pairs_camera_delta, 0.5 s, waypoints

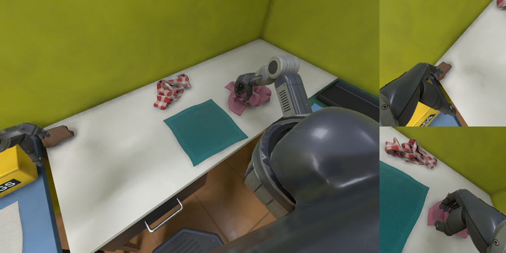R 222 -129 743, 0 62 79, -39 -73 57, 32, tips 15 23 124, 21 70 125, 4 70 125, -13 71 122, -28 73 109. L -473 69 553, 0 61 79, 35 74 -57, 95, tips 15 8 124, 21 -102 126, 4 -101 126, -13 -102 121, -27 -98 106. Base. Head -35 52. Camera 1412, 0 -61 -79

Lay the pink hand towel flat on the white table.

R: position x=+17 y=-13 z=+10 rotation rx=+0.0 ry=+9.1 rz=+11.2 grip=+1 thumb thumb_x=+0 thumb_y=+0 thumb_z=+0 index index_x=+0 index_y=+0 index_z=+0 middle middle_x=+0 middle_y=+0 middle_z=-1 ring ring_x=+0 ring_y=+0 ring_z=+0 little little_x=+0 little_y=+0 little_z=+0 | L: position x=+0 y=+0 z=+0 grip=+1 thumb thumb_x=+0 thumb_y=+0 thumb_z=+0 index index_x=+0 index_y=+0 index_z=+0 middle middle_x=+0 middle_y=+0 middle_z=+0 ring ring_x=+0 ring_y=+0 ring_z=+1 little little_x=-1 little_y=-3 little_z=-2 | base forward=+0 left=+0 turn_left=+0.0 | head pan=+0.1 tilt=+0.0
